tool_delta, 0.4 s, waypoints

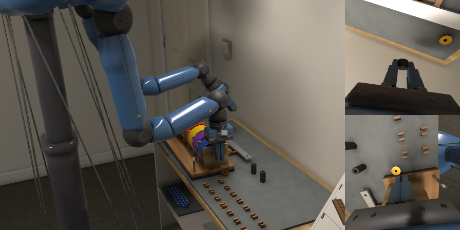R 126 724 1381, 0 100 0, -95 0 -31, 5. L 225 678 1768, 60 80 -2, -30 25 92, 24. Base. Camera 814, -2 37 93, 100 7 0

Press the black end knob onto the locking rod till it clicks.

R500500500500500500503 L545530441542500471476 B500500500
